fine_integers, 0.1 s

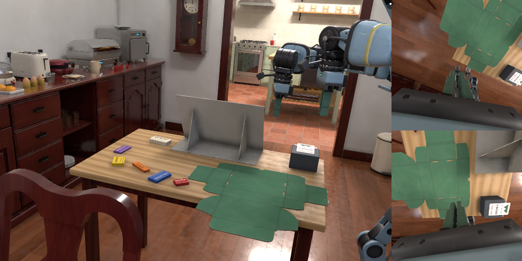R 559 -106 282, 5 -2 -100, -12 -99 1, 4. L 486 187 373, 0 0 -100, -8 -100 0, 10. Base. Camera 846 1183 619, 1 -95 -32, -100 -3 5
55877,-10648,28224,31208,-1894,762,390,48559,18734,37330,-31357,1298,-42,966,0,0,0

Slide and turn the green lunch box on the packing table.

57212,-9674,22822,31150,-2577,1188,0,46833,15018,32630,-31368,1710,86,46,-12,-11,0
